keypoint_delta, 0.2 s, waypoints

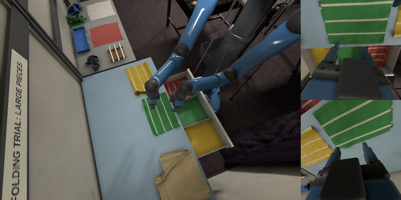R -21 888 376, -1 100 0, 11 0 -99, 70. L 118 889 354, -20 98 -7, -11 5 99, 70. Base. Camera 1826, -4 91 41, 100 4 0

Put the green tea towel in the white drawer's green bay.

R488500459488500499520500505 L488496512484497497516503503 B500500500
